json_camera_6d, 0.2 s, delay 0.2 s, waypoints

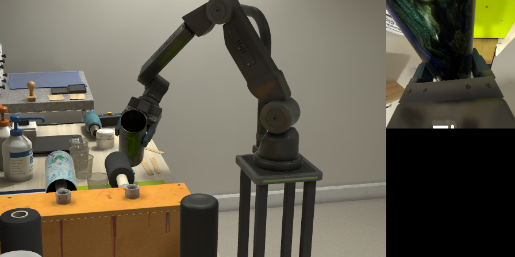R -171 19 1809, -37 79 -49, 92 37 -9, 74. Camera 1502, 1 -96 -28
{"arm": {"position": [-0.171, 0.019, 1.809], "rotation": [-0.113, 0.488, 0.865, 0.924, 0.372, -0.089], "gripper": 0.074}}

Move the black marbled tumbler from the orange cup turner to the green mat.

{"arm": {"position": [-0.155, 0.014, 1.804], "rotation": [-0.069, 0.722, 0.689, 0.926, 0.303, -0.224], "gripper": 0.064}}
